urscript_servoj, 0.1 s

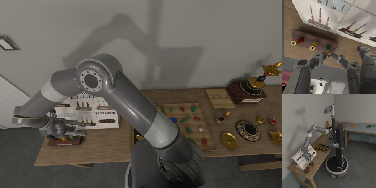R joints -46 48 37 88 -52 68 152, 269 565 122, 1 -5 -100, 21 -98 5, 11, tips 0 -18 176, 30 94 176, 0 16 178, -30 95 177. Torso joints 755. Base. Head -6 54. Camera 13 150 834, 58 -6 -81, -10 -100 0
servoj([-0.7967, 0.8311, 0.6380, 1.5431, -0.9025, 1.1836, 2.6548])
rq_move(237)
set_thumb([0.000, -0.018, 0.176])
set_index([0.030, 0.094, 0.176])
set_middle([0.000, 0.016, 0.178])
set_ring([-0.030, 0.095, 0.177])
set_torso([0.755])
set_base([0.000, 0.000, 0.0000])
set_head([-0.0992, 0.9482])

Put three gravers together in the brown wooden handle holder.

servoj([-0.8023, 0.8461, 0.6294, 1.5489, -0.9043, 1.1595, 2.6709])
rq_move(255)
set_thumb([0.000, -0.012, 0.174])
set_middle([0.000, 0.007, 0.175])
set_ring([-0.030, 0.095, 0.176])
set_base([0.000, 0.000, 0.0003])
set_head([-0.1007, 0.9468])
